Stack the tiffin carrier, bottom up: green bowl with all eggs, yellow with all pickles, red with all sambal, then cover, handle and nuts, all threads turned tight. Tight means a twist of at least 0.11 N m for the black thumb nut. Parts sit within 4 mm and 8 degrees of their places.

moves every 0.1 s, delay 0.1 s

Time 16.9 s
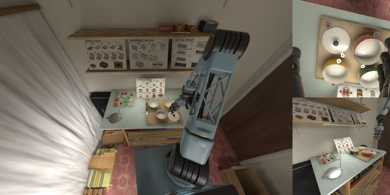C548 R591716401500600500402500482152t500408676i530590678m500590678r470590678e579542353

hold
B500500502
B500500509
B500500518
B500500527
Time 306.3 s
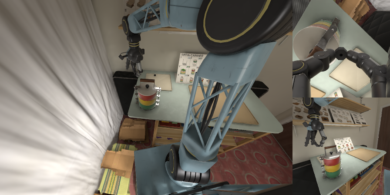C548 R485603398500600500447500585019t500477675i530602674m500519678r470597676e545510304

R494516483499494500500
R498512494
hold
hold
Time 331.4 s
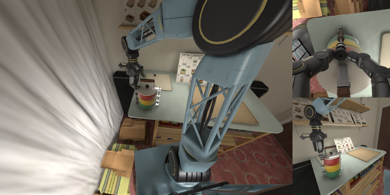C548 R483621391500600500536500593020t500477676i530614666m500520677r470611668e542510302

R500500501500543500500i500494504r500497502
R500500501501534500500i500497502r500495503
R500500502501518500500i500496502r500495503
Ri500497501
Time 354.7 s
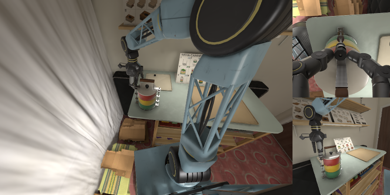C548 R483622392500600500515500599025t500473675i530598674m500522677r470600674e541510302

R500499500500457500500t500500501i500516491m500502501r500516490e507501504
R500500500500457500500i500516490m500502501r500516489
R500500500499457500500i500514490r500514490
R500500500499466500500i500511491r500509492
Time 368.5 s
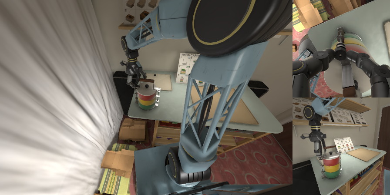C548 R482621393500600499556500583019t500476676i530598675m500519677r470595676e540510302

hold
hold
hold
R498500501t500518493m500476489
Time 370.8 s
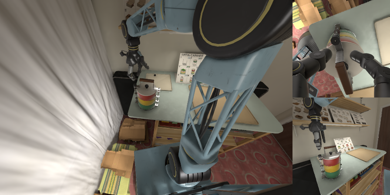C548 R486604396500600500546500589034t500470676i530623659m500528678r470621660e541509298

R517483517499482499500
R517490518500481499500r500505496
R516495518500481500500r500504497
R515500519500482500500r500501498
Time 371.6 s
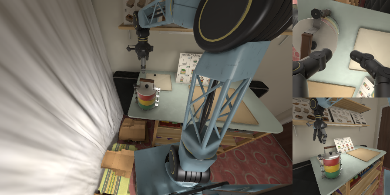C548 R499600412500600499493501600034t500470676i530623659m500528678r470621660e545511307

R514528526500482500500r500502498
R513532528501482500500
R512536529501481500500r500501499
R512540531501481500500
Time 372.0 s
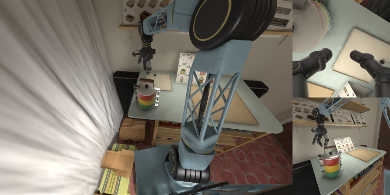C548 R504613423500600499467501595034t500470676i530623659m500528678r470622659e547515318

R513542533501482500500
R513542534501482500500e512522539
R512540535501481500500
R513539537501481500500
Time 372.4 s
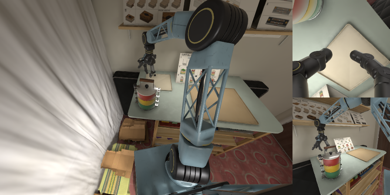C548 R510630436500600499443501582034t500470676i530623659m500528678r470624658e551523334

R512536538501482500500
R513532539501482500500
R514527540501481500500
R515523541501481500500
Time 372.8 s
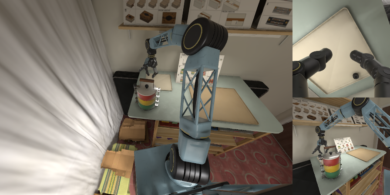C548 R515644452500600499423501564034t500470676i530623659m500528678r470624658e555535350

R515519542501482500500
R515515543501482500500
R514512543501481500500
R514511543501481500500
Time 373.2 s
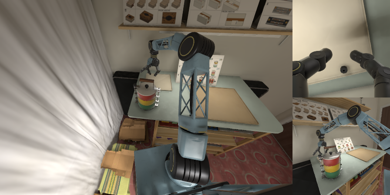C548 R522652472500600499407501537034t500470676i530623659m500528678r470624658e559553367

R515511544501482500500
R515514542501483500500
R514517538501484500500
R510518527501488500500
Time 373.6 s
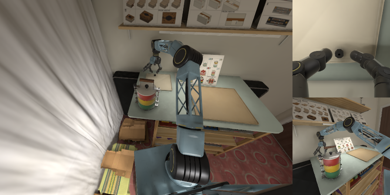C548 R527657487500600499401500515034t500470676i530623659m500528678r470624658e558567377

R505517515
R501511505501498499500
hold
hold
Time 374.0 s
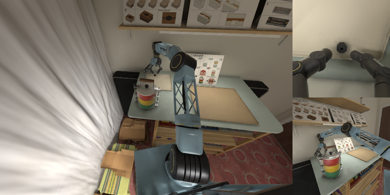C548 R529663493501600499400501506034t500470676i530623659m500528678r470624658e557578383

R500499500
hold
R499503500
R499508500
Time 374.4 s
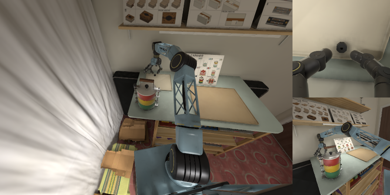C548 R529663493501600500400501507034t500470676i530623659m500528678r470624658e557577382

R499512501
R499515501501500501500
R499513500
R500510499
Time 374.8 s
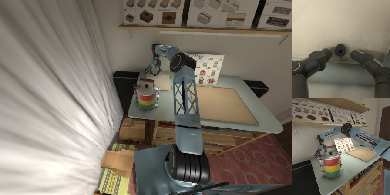C548 R528668493500600500400500507034t500470676i530623659m500528678r470624658e557579383

R500506500
R500503500
hold
hold
Ri500502498r500501499
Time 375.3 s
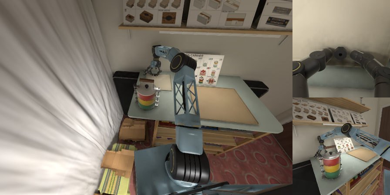C548 R528670493500600500400500507034t500470676i530623659m500528678r470624658e557579383

R500500500t500504500m500497500
Rt500505500m500496500
Rt500505500m500496500
Rt500505500m500496500
Rt500505500m500496500
Rt500505500m500496500
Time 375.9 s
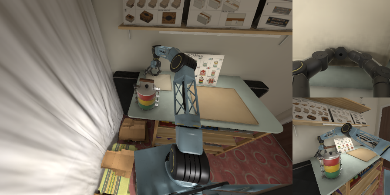C548 R528670493500600500400500507025t500475676i530622660m500523678r470623659e557579383

Rt500501500m500499500
Rt500504499i500502498m500494498r500501499
Rt500508497i500498502m500487495r500497502
Rt500511495i500494505m500482493r500493506
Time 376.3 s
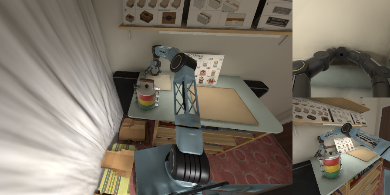C548 R528670493500600500400500507021t500477676i530622660m500522678r470622659e557579383

R500497499t500511496i500492506r500492507
R500491498t500511496i500492506m500483494r500494505e503497500
R498484492i500494504r500495504
R496479484500501500500i500498501r500496503
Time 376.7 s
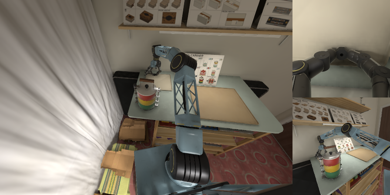C548 R528669493500600500400500507019t500479675i530611668m500521677r470613667e558578383

R494478470500502500500r500496502
R492480458500503500500
R491482450500504500500
R489483448499505500500i500504497r500494503
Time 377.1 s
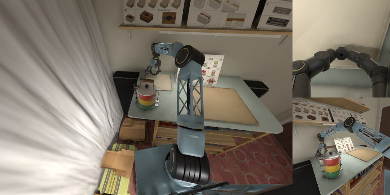C548 R526661482500600501400500509019t500479675i530604673m500520677r470607670e561564375

R490481448499506500500r500492504
R491477450499507501500e505460464
R492470452499508501500r500493503
R493467455499509500500r500494503
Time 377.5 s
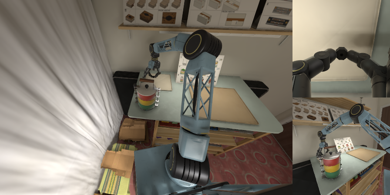C548 R522653461500600502402500518019t500479675i530602674m500520677r470601673e563544359

R494464458499510500500
R495462459498511501500
R497461460498512501500
R498461461499512500500
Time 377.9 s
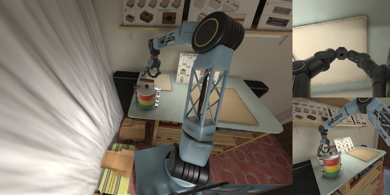C548 R519637441500600501406499533019t500479675i530602674m500520677r470595676e561526337

R499460460499512500500
R500460459499513500500
R502461459499514500500
R503463458499515500500
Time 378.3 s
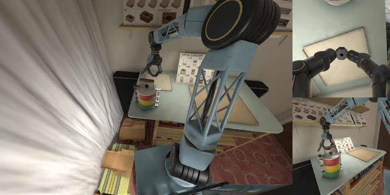C548 R519621424500600502413499550019t500479675i530602674m500520677r470595676e557515317

R505466456498515501500
R507469454498515501500
R509473453499516500500
R510478451499517500500
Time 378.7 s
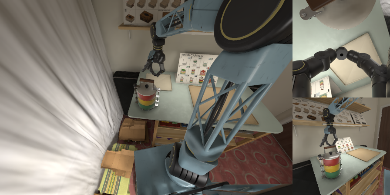C548 R522609408500600502424499565019t500479675i530602674m500520677r470595676e553509300

R511489453499517500500
R511502458499515500500
R508511471498510500500
R504513485498505500500
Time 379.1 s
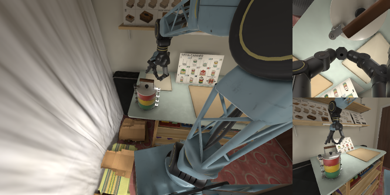C548 R526605389500600502441498581019t500479675i530602674m500520677r470595676e545505277

R502510496
R500505500
R500501500500500500500
hold
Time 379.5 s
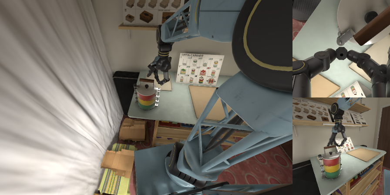C548 R527609384500600500445500584019t500479675i530602674m500520677r470595676e544505275

hold
R500503500
R500509500
R501514499501500501500
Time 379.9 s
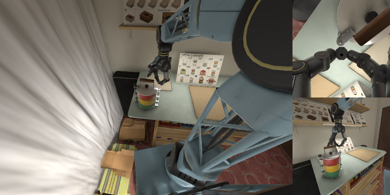C548 R527610384500600501445500584019t500479675i530602674m500520677r470595676e544505276

R501516499
R501515499
R500513500
R500511500
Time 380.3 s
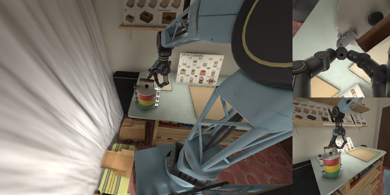C548 R527615384499600501445498584019t500479675i530602674m500520677r470595676e545505277

R500509500
R500507500
R500506500
R500504499
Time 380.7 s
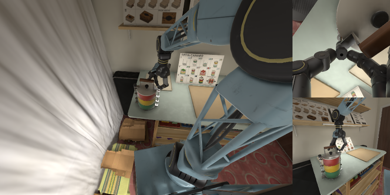C548 R527620384499600501445498584019t500479675i530602674m500520677r470595676e545506278

hold
R500501500
hold
hold
R500501500500507500500
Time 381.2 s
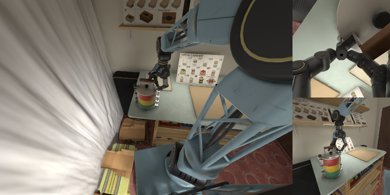C548 R527620384499600502445498584019t500479675i530602674m500520677r470595676e546506278

R500502500500518500500
R499502500500529500500
R499502500500536500500
R499502500500540500500
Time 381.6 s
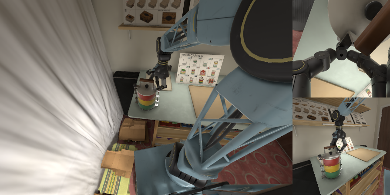C548 R527620384500600502472498596018t500479675i530602674m500520677r470595676e545506278

R499502501500542500500
R499502501500542500500
R499502501500542500500
R499502501500542500500
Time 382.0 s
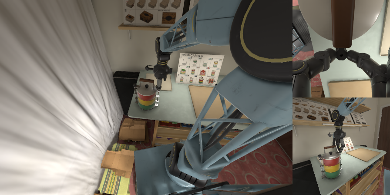C548 R527620384501600502530498595018t500478675i530602674m500520677r470595676e545506279

R499502501500542500500
R499502501500541500500
R499502501500529500500
hold
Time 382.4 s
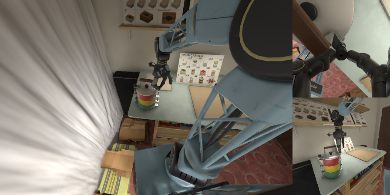C548 R527620384502600501578498563018t500478675i530602674m500520677r470595676e546506279

hold
hold
Rt500507498i500504498m500490497
Rt500501500i500501500m500498500
Rt500499500m500501500
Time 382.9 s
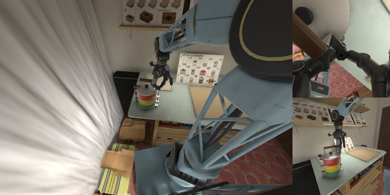C548 R527620384502600501580498559019t500478675i530603674m500520677r470595676e546506279

hold
Rt500499500m500501500
Rt500499500
Rt500497500i500506497m500502500r500505497
Rm500502500
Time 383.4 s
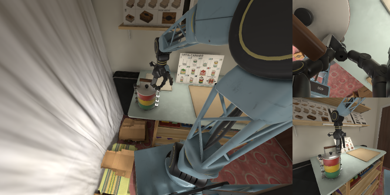C548 R527621384502600501580498559023t500476676i530600675m500522678r470595676e546506280

Rr500505498
Ri500512492r500513493
R500499500500496500500i500514490r500516491
R500499500500483500500r500516489
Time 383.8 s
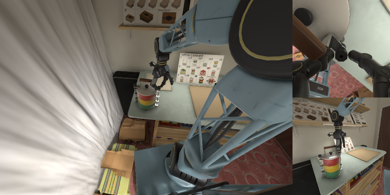C548 R527621384502600501580498560027t500474676i530611668m500524678r470606671e546506279

R500500500500471500500i500506495r500514489
R500501500499463500500i500505496m500501500r500510492
R500500501499460500500t500499500
R501500501499459500500i500505496r500503497
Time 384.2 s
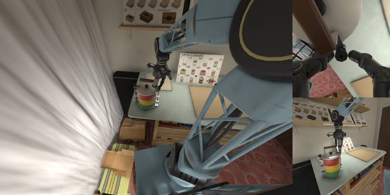C548 R527621384501600501554498584027t500474676i530616664m500524678r470621660e546506279

R501500500499458501500i500505495r500501499
R501500500499458501500i500505496
R501500501500459500500
R500500500500460500500
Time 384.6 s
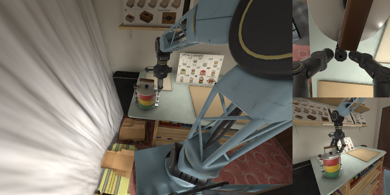C548 R527621384500600500497500600029t500473676i530620661m500525678r470624657e546506280

R499500500500462500500i500504496
R500500500500466500500
R500500500500476500500
R500500500500489500500i500504496
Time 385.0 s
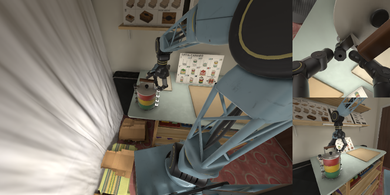C548 R527621385500600501445500583029t500473676i530622660m500525678r470625657e546506280

hold
hold
hold
R500499500499504500500t500503500i500503497m500497500
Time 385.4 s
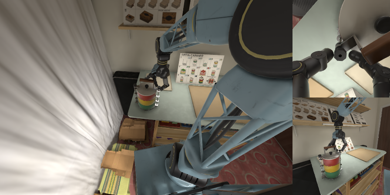C548 R527621385500600501437500578029t500473676i530621660m500525678r470625657e546506280

R501499500499511500500t500505500m500496500
R501499500499524500500m500496500
R500499500500536500500t500499500m500496500
R500500501500542500500t500502499m500497499r500499501
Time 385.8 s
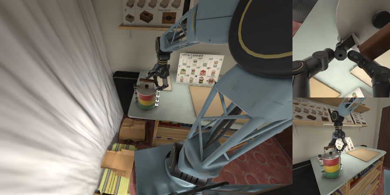C548 R527621384500600499451501587023t500476676i530620661m500522678r470625657e546506280

R500500501500543500500t500505498i500501499m500494498r500494505
R500500500500543500500t500509497i500496503m500491496r500493506
R500500500500543500500i500493505r500492506
R500500500500543500500t500509497i500493505m500491497r500492506
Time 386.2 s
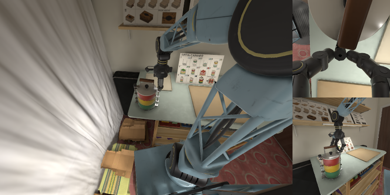C548 R527621384500600499518501598021t500476676i530616665m500520677r470619662e546506281

R500499501500543500500i500496503r500492506
R500499501501542500500r500492505
R500499501501542500500i500501499r500492505
R500499500500538500500t500508498r500492505
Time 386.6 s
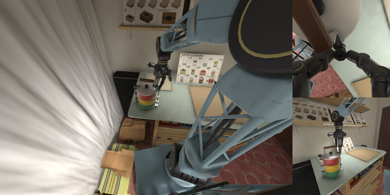C548 R527621384500600500572501570020t500476676i530608670m500519677r470609668e546506280

R500500501500523500500r500492505
Rr500492505
Rr500493504
hold
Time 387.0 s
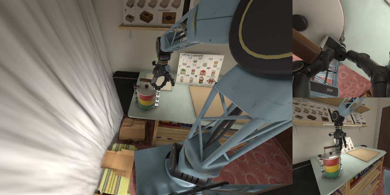C548 R527621384499600500588501547020t500476676i530603673m500520677r470600674e546506280

R501499501500498500500t500505498i500503498m500494498r500499500
R501499501500495499500t500501500i500501499m500499500r500502499
R501499501500488499500t500499500i500501500m500501500r500503498
R501499501500474500500
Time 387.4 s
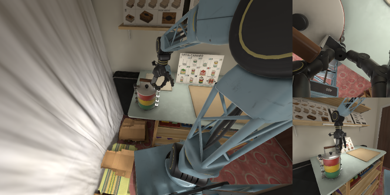C548 R527621384500600500586500551022t500475676i530601674m500520677r470598675e546506280

R501500500500463500500t500499500m500501500
R500500500500458500500m500502500r500501500
R500500500500458500500t500499499i500502499m500503500r500504498
R500500500500458500500
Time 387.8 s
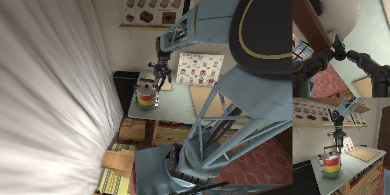C548 R527621385500600500556500583024t500473676i530603673m500521677r470600674e546506280

R500500500500458500500i500502499r500502499
R500500500500458500500
R500500500499458500500i500509494m500501500r500510494
R500500499499459500500i500508495r500515490
